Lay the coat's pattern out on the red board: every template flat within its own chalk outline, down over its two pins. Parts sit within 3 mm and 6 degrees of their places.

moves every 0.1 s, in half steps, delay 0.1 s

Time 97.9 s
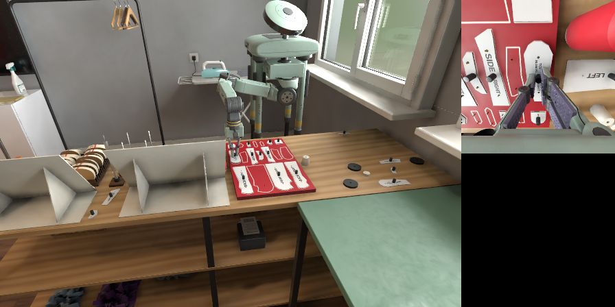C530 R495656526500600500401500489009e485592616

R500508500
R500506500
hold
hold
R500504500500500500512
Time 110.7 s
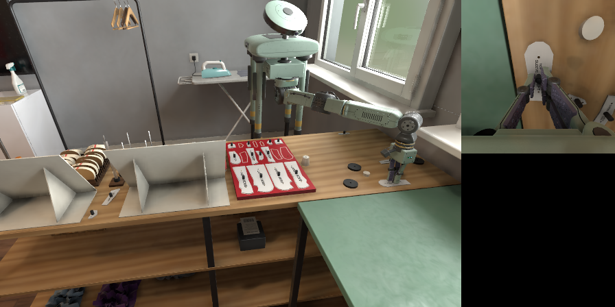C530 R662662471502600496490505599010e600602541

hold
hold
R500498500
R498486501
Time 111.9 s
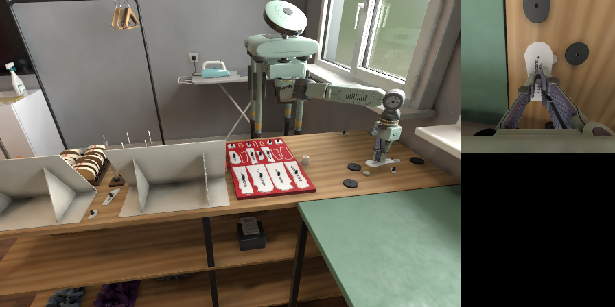C530 R645642482502600495471505596009e576585541

R403498560502452503500e379504515
R403500560504450502500e389498526
R401500561504446502500e392494533
R404500559502446503500e400500538
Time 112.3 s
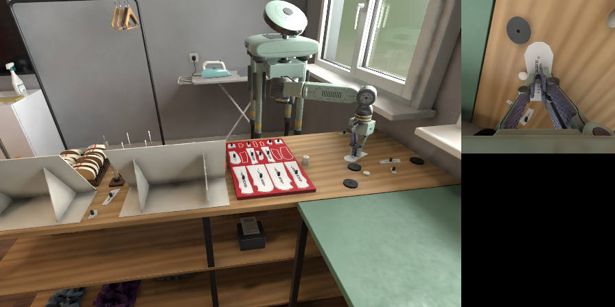C530 R625641495502600496441505580009e550584545

R403500560502446503500e401502544
R403502560504448502500
R401500561504446502500
R402500563504446502500
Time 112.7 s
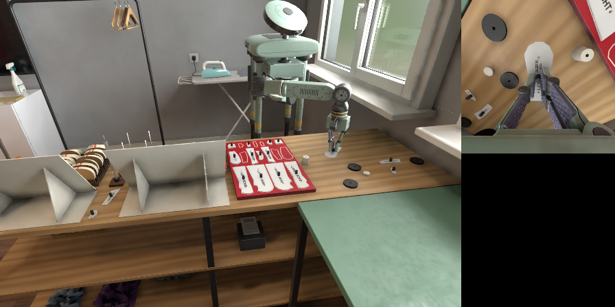C530 R605641507502600497415503553009e529584554

R402500563502448503500
R401500561502448503500
R401500561504450502500
R404502559504456502500
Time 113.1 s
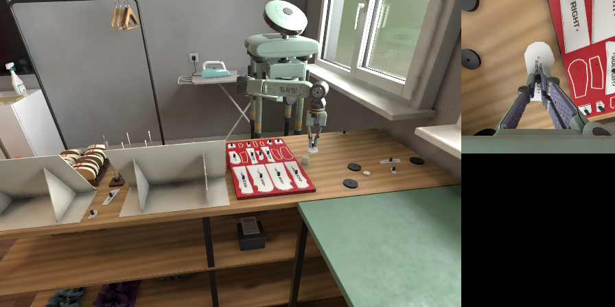C530 R584641519501600498402501519009e510586567

R406506560504464502500e434516587
R414522555503470501500e443520583
R427540545503476501500
R450552530503484501500
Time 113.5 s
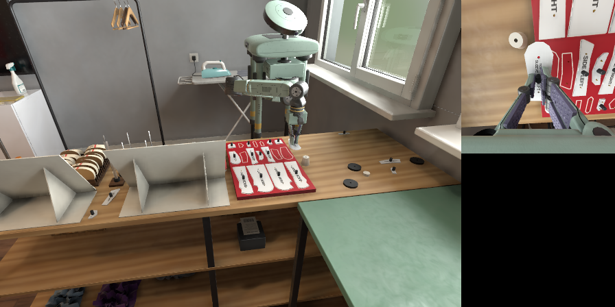C530 R567643529500600499400500496009e496590585

R469552519501490502500
R485538510
R495522503500498500500
R500510500
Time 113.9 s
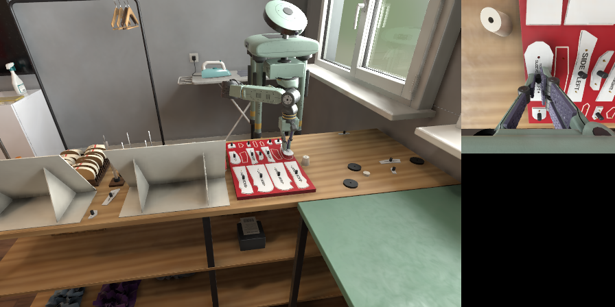C530 R560653534500600500401500488009e491596592

R500504500
hold
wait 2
R500502500
R498506501
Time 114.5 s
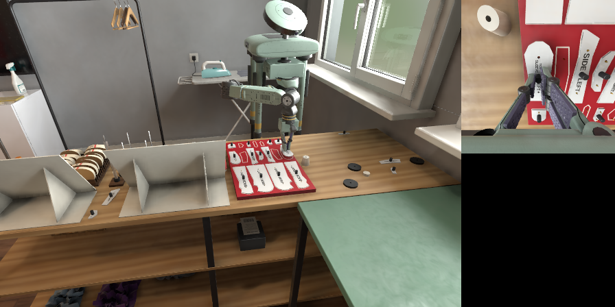C530 R560654534500600500401500488009e490597592

R498508501
R500510500
R500510500
R500510500
